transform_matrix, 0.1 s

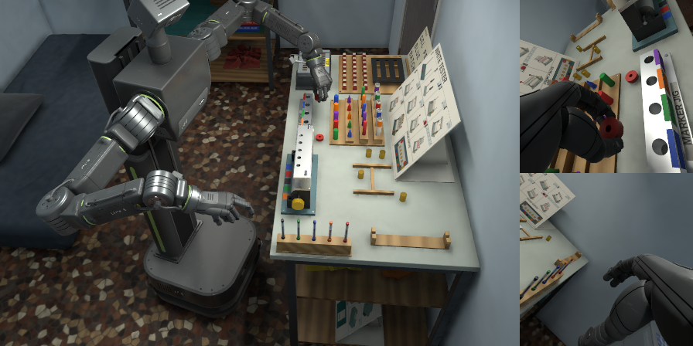R 442 -372 292, 31 14 -94, 85 40 34, 71, tips 13 -3 105, 20 81 105, 5 81 106, -8 34 56, -18 33 50. L 418 392 90, 0 1 -100, -74 67 1, 22, tips 13 -23 104, 20 -57 105, 5 -57 105, -9 -35 47, -18 -35 43. Base. Camera 831 -978 1190, -31 62 -72, 92 38 -7
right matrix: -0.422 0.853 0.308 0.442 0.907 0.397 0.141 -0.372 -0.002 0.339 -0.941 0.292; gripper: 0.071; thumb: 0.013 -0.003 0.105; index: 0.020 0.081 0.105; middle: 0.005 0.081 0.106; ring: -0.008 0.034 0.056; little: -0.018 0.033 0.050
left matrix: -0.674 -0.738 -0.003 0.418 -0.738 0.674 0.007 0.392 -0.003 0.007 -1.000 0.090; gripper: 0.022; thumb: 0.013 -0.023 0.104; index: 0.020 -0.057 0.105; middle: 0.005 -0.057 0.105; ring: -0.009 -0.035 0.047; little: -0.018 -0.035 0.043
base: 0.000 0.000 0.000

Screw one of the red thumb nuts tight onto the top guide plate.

right matrix: -0.422 0.852 0.309 0.441 0.907 0.397 0.143 -0.372 -0.001 0.340 -0.940 0.292; gripper: 0.072; index: 0.020 0.082 0.106; middle: 0.005 0.082 0.106; little: -0.017 0.033 0.050
left matrix: -0.641 -0.767 -0.003 0.429 -0.767 0.641 -0.002 0.332 0.003 0.001 -1.000 0.123; gripper: 0.007; thumb: 0.014 -0.040 0.098; index: 0.019 -0.048 0.103; middle: 0.005 -0.047 0.102; ring: -0.009 -0.036 0.047
